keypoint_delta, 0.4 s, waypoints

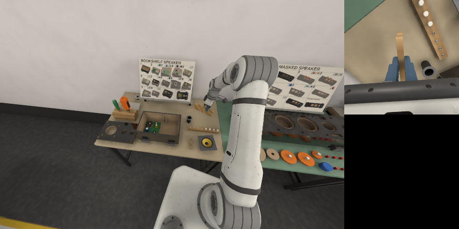R 269 658 578, 0 100 1, -57 1 -82, 11. Base. Head 21 51. Camera 806, 0 78 62, 100 0 0

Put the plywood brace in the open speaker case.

R462479405496500488503500511
